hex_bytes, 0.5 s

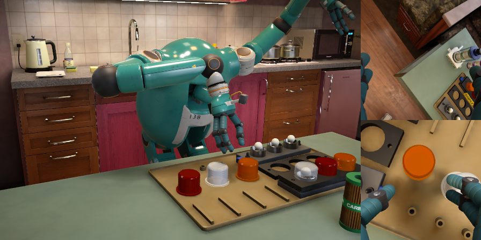R 157 325 895, 28 92 -29, -61 -6 -79, 67, tips 0 -43 145, 12 41 146, -12 42 146. L 657 -13 1352, 47 78 -42, -26 -34 -91, 126, tips 0 75 145, 12 -74 147, -12 -74 147. Base. Camera 418, 0 27 96, 100 -1 0

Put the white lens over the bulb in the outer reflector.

783B6185A6F2A97AF0755800800800800800800800800800800800800800800800000800800800800800800800800800800800800
